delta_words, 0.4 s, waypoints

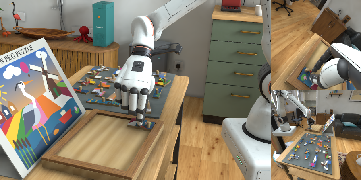R 31 480 976, -1 100 0, -22 -1 -97, 0, tips 22 52 177, 23 81 179, 9 63 96, -14 59 85, -31 57 77. Base. Camera 1301, 1 37 93, 100 -3 0

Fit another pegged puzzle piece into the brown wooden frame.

R right 2 down 2 cw 1t501506499i501494498m500500500r500501500l501500500
